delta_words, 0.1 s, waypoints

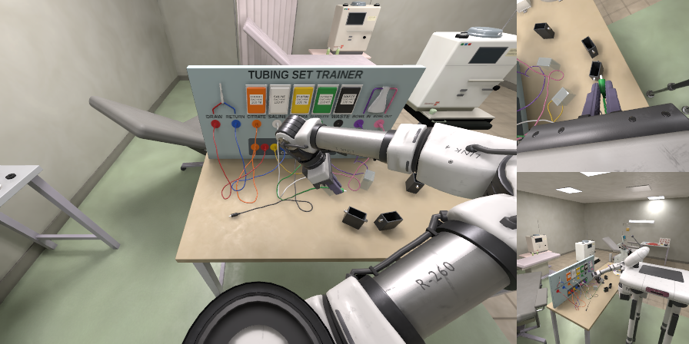R 228 418 354, 65 74 -14, -20 -1 -98, 11. Base. Head 0 45. Camera 626, 0 71 71, 100 0 0

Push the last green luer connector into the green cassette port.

R left 27 up 64 away 101 ccw 19 close 11 B500501500 E501500
